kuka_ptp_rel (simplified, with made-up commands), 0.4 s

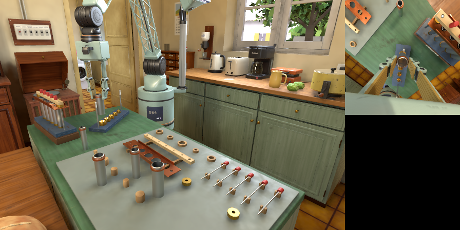R joints 20 23 113 0 44 -9, 645 -221 182, 0 0 -100, -19 -98 0, 44. Torso joints 38. Base. Camera 1614 143 426, -94 -1 -34, -1 100 0

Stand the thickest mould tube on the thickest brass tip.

PTP_REL {A1 -0.02, A2 1.68, A3 1.44, A4 0.02, A5 -3.11, A6 0.00}
GRIP(35.0)
